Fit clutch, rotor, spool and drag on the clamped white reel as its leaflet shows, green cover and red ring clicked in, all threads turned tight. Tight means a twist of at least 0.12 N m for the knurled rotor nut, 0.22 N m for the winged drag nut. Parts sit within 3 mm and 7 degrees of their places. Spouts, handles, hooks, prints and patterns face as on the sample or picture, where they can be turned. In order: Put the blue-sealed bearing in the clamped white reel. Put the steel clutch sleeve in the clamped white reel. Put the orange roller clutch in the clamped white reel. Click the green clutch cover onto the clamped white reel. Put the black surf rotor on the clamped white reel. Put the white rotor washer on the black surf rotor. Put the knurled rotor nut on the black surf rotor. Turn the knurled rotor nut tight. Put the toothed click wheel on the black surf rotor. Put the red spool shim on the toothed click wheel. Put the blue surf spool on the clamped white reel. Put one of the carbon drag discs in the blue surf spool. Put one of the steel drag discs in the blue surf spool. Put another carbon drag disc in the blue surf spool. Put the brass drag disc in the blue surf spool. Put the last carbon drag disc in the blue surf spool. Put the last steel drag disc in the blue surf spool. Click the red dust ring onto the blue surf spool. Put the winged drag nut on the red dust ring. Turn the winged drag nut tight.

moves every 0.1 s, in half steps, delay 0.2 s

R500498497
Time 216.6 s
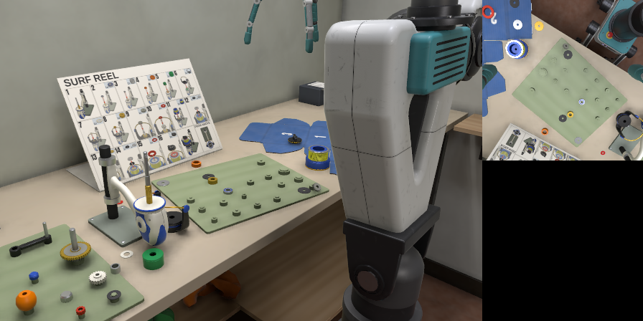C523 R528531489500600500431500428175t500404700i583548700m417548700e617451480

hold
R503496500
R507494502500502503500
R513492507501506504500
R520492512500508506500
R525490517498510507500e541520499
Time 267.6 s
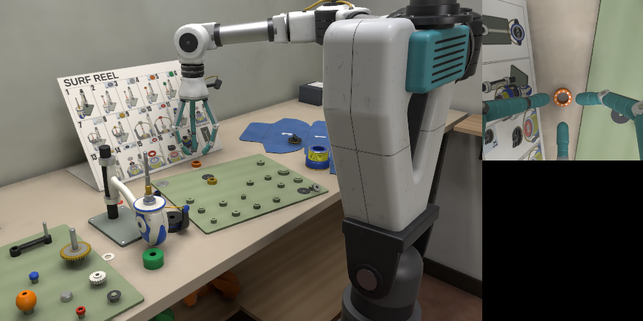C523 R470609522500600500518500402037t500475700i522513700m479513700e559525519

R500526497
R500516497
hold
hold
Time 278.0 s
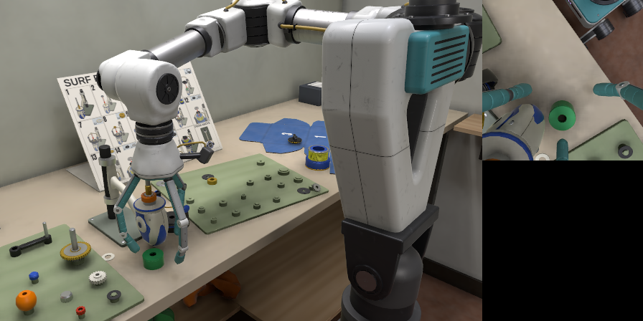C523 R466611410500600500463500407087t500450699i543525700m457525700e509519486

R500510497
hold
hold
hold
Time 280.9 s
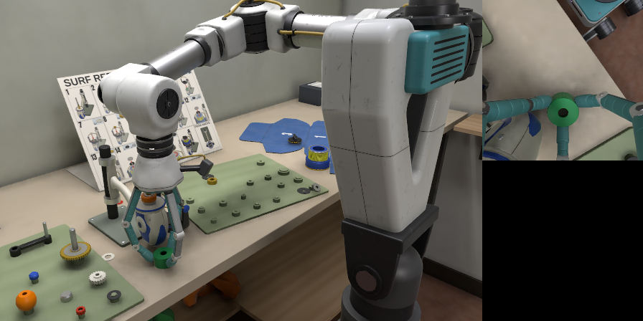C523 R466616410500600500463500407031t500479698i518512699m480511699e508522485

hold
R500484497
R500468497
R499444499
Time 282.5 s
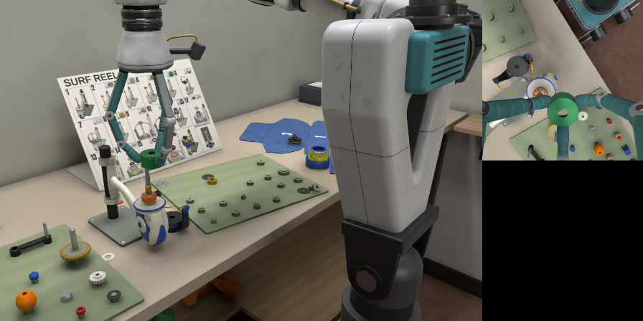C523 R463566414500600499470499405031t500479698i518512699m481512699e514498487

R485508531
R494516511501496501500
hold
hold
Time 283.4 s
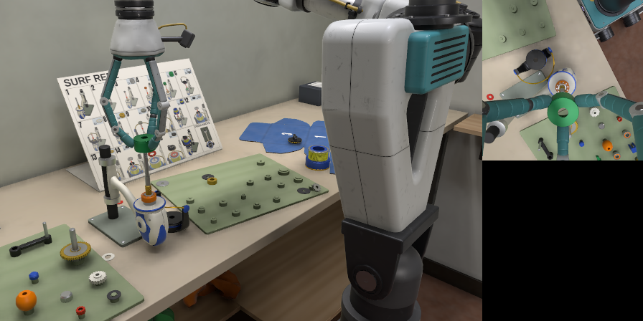C523 R458565423499600498475498403031t500479698i518512699m481512699e517498491

R501586496
R500584497
R501570496
R500554497
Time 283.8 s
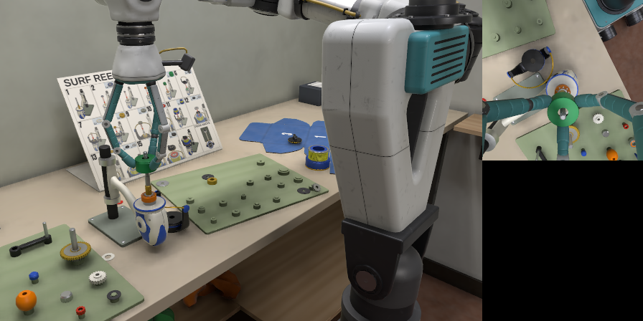C523 R458576423500600498475498403031t500479698i518512699m481512699e516504491

R500538497
R500524497
hold
hold
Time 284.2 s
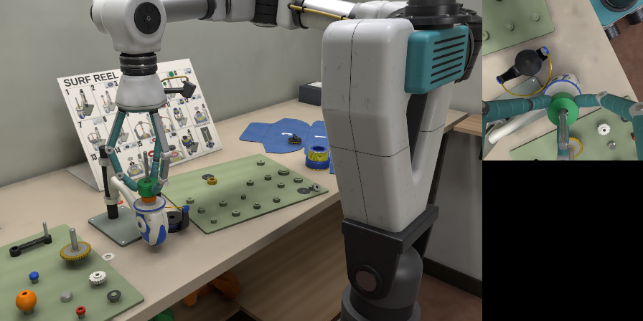C523 R458586423500600498475498403031t500479698i518512699m481512699e516509492

R500500497
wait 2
R500506497
R500512497
R500516497
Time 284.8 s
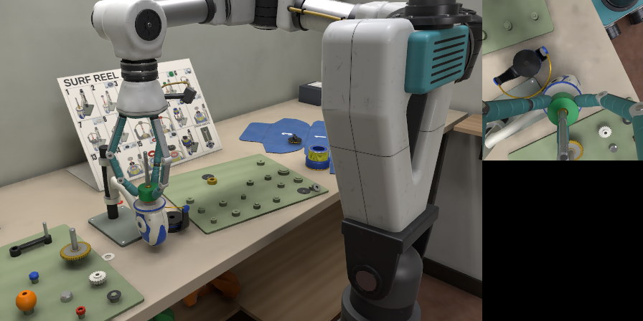C523 R458588423499600498475498403031t500479698i518512699m481512699e515510492

R500516497
hold
hold
hold
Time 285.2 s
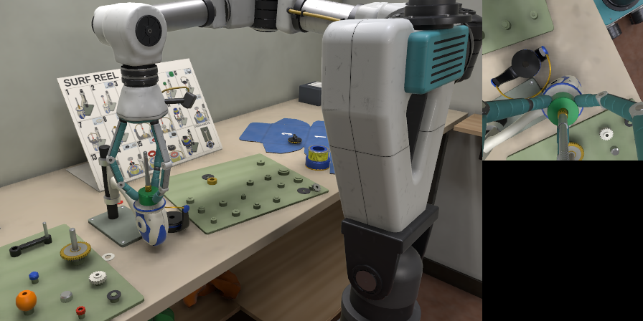C523 R458591423499600498475498403031t500479698i518512699m481512699e515512492

R500506497t500533487i454472474m547474474
R500512497t500536486i452471472m550473471
R501518499i451471471m550472471
R501522499
R501526499501500499500
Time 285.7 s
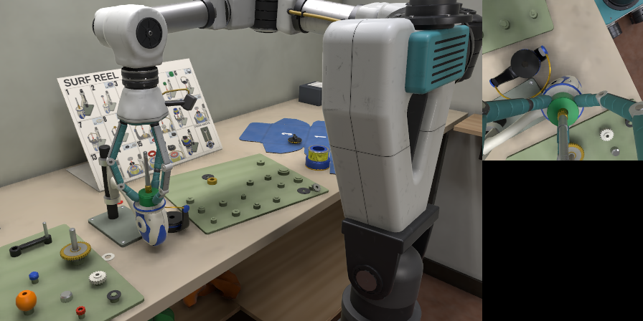C523 R458591423499600498475498403030t500479698i518511699m482511699e515512492

R500530497t500538484i452472473m548471473
R500530497
hold
hold
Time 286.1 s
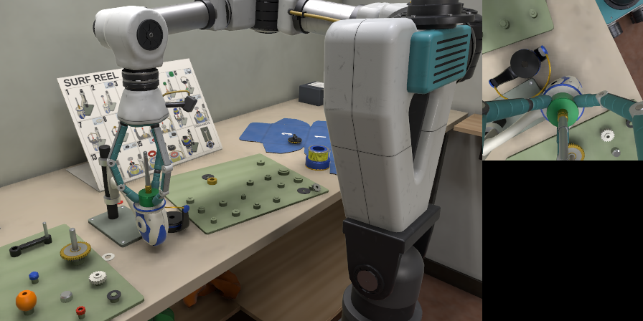C523 R458592423499600498475498403030t500479698i518511698m481511698e515513492

R501516499t500535487i456474477m545474477
R501506499t500532488i459476479m542476479
R501500499t500530489i461477481m540477481
R501496499t500529490i463478482m538478482
R500494497t500528491i464478483m537479483
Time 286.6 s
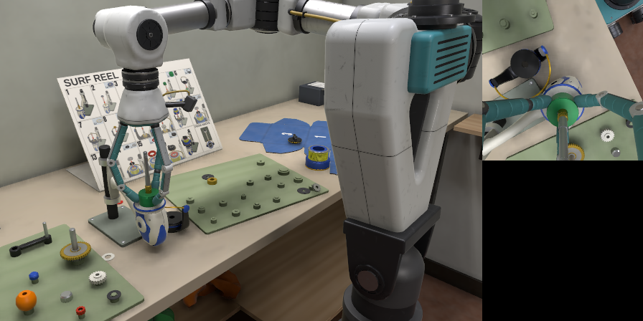C523 R458592423499600498475498403030t500479697i518511698m481511699e515512492

R500492497m536479483
Rt500527491i465479484
Rm535480484
hold
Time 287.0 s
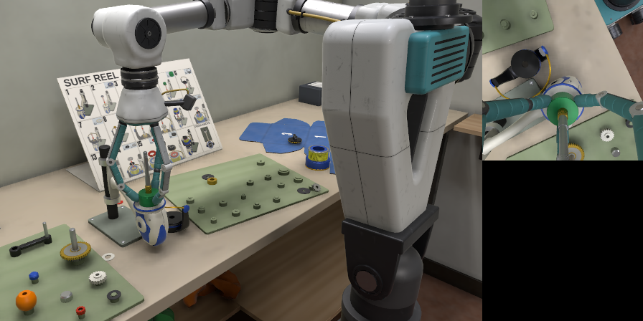C523 R458591423500600499475499403031t500478698i518511699m481511699e515512492

hold
R501496499
R501498499
hold
Rt500526491i466480484m534480484
hold
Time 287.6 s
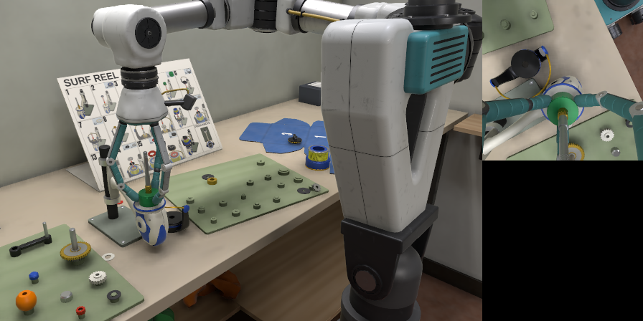C523 R458591423500600499475498403031t500479698i518511699m481511699e515512492

hold
Rt500513496i482489494m518489494
Rt500500501i500500501m500500501
Rt500499500i501500500m499500500
Rt500499500i501500500m499500500
Rt500498499i501500499m499500499
Rm500500499
hold
Rt500501500
hold
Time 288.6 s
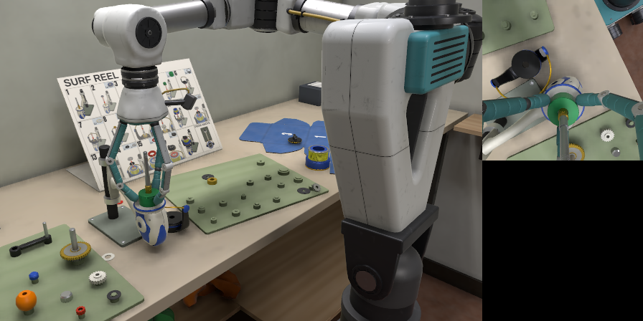C523 R458591423500600499475499403037t500476698i521513699m478513699e515512492

hold
R500492497500486500500t500494501i507503500m494503500
R501486496500470500500t500487501i512506500m489506500
R501484496500458500500t500482501i516508500m485508500
R504486496500454500500t500481501i516509500m485509500
R509488497501454501500t500482500i515509500m485509500
R516488496501454501500t500483500i515509500m485509500
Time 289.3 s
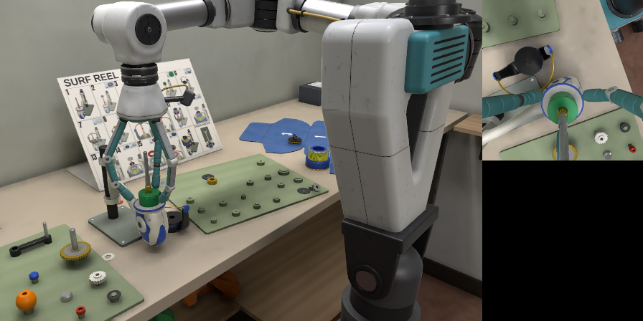C523 R458589423500600499488498401062t500463699i532519699m467519699e515512492

R523484495501454501500
R531482495501454499500
R534482503501454499500
R535484513500454500500t500499500
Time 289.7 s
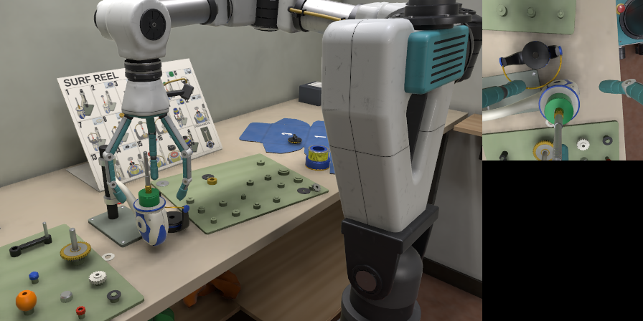C523 R461588423499600499515499401106t500441699i551530699m449530699e516511493

R532484530500454500500
R530484543500454500500
R523486553501454499500
R515486555501454499500
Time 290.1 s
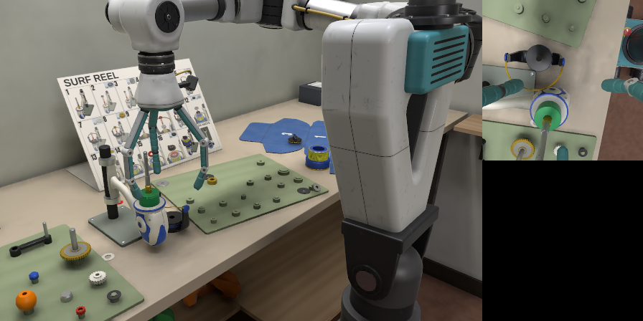C523 R466585425500600499541499409109t500439699i552530699m448530699e520510496

R503488552500454500500
R494490545500454500500
R484494538501454501500
R478498529503454500500
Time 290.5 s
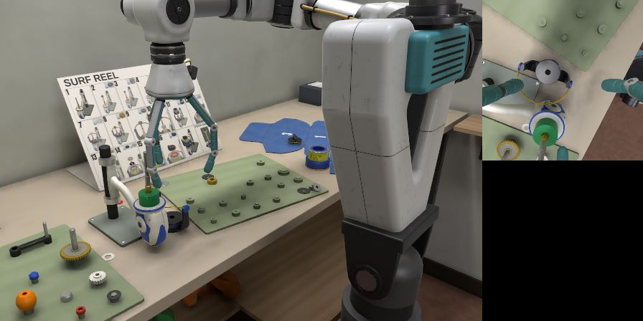C523 R469583434500600499564499423109t500439699i552530699m448530699e527511502

R478506521503454500500
R481514512501454501500
R487526507500454500500
R494536503500456500500
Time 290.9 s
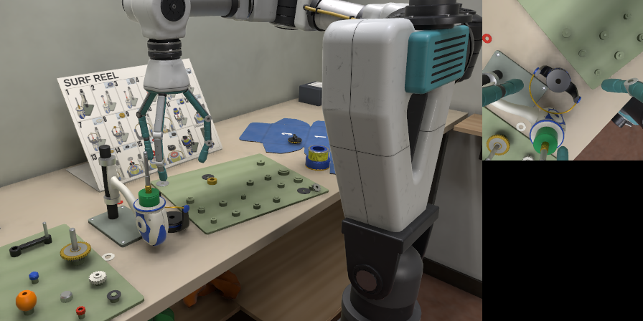C523 R466582441500600500582500443109t500439699i552530699m448530699e529512504

R497544500500460500500
R500546497501466501500
R500534497
R500516497501490501500
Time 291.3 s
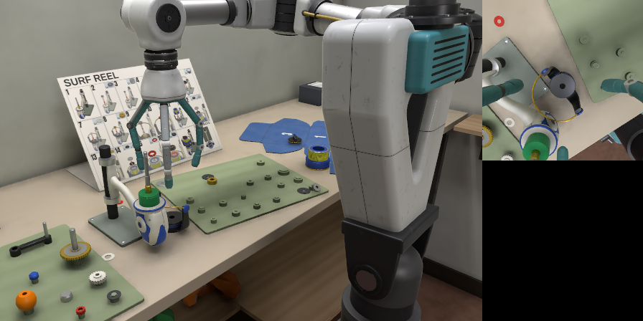C523 R465588442500600499594500466109t500439699i552530699m448530699e528516504

hold
hold
hold
R500524497500498500500e501508501
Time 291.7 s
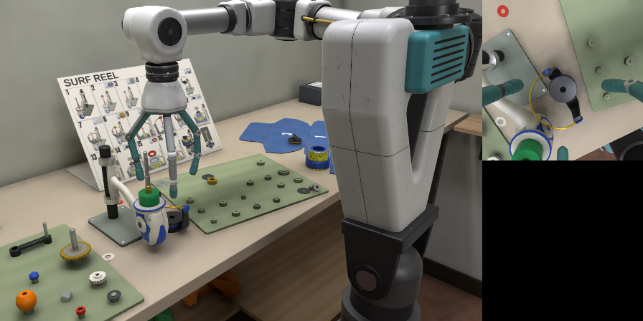C523 R465592442500600500597500476109t500439699i552530699m448530699e528518504

R500550497
R500576497500496500500
R500586497500494500500
R500578497
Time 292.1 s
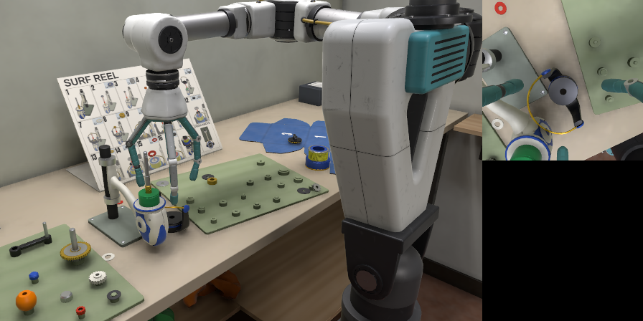C523 R465597442500600500597500476109t500439699i552530699m448530699e528519504

R500564497
R499546499
R501534499
R500518497
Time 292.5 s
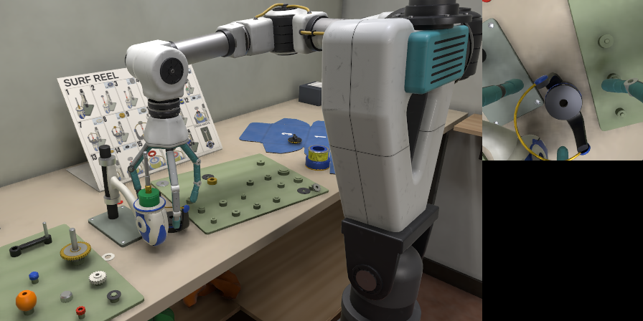C523 R465610442500600500598500479109t500439699i552530699m448530699e527526504

hold
hold
hold
Rt500503500i497498500m503498500
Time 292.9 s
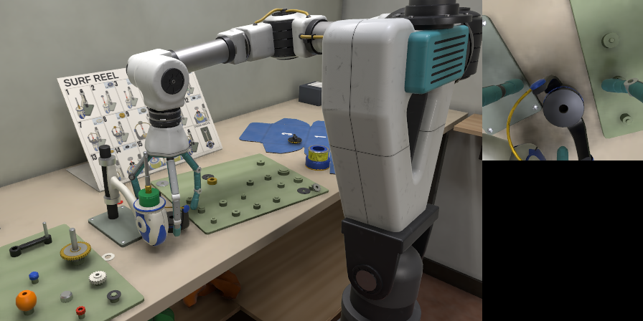C523 R464614442500600500598500479109t500439699i552530699m448530699e527529503

Rt500505500i495497500m505497500
Rt500505500
Rt500505500i495497500m505497500
Rt500505500i495497500m505497500
Rt500505500
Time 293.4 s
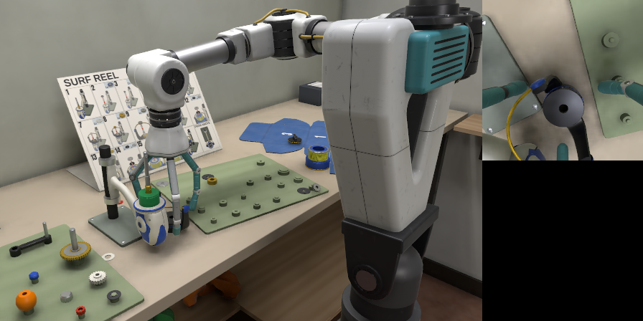C523 R465614442500600500598500479098t500444699i548528699m452528699e527529503

Rt500505500i496497500m504497500
Rt500505500i496497500m504497500
Rt500505500i496497500m504498500
Rt500505500i496498500m505498500
